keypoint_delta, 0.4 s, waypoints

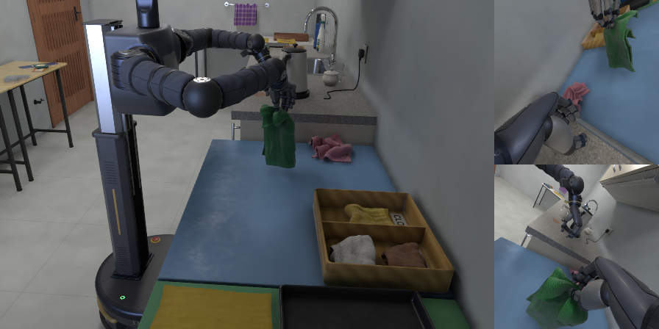R 116 422 1324, 7 97 23, 30 -24 92, 2, tips 17 42 123, 22 60 127, 3 57 126, -12 48 121, -28 52 109. L 114 457 1634, 0 100 0, -78 0 62, 30, tips 15 -25 124, 21 -69 125, 4 -70 125, -13 -70 122, -28 -71 109. Base. Camera 670, 1 43 90, 100 -2 0

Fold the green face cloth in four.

R486514515501498508496500501t500523489i497480492m501491495r500499499l500500500 L500500500504500498497500503t500500500i500500500m500500500r500500500l500500500 B500500500
